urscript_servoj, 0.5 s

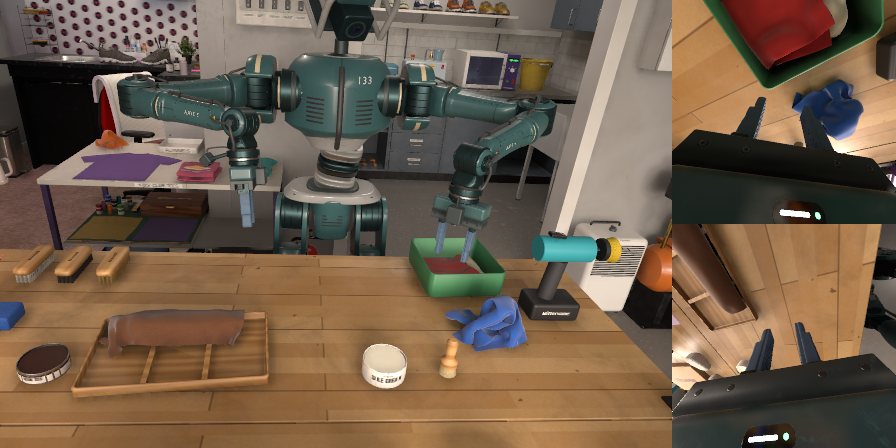R joints 90 57 -93 121 79 -78 -25, 429 -200 172, 21 8 -97, -98 0 -21, 31. L joints 91 54 -100 103 88 -76 13, 470 248 132, 7 -6 -100, 59 81 -1, 49. Torso joints 494. Base. Camera 1352 -60 604, -90 5 -43, 3 100 6
servoj([1.5663, 0.9947, -1.6146, 2.1110, 1.3860, -1.3643, -0.4424]) # right
rq_move(183) # right
servoj([1.5892, 0.9506, -1.7531, 1.8017, 1.5301, -1.3198, 0.2229]) # left
rq_move(141) # left
set_torso([0.494])
set_base([0.000, 0.000, 0.0000])

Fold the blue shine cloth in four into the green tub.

servoj([1.5619, 0.9944, -1.6174, 2.1105, 1.3809, -1.3601, -0.4419]) # right
servoj([1.5282, 0.8385, -1.7679, 1.5664, 1.5704, -1.2541, -0.2669]) # left
rq_move(131) # left
set_torso([0.496])
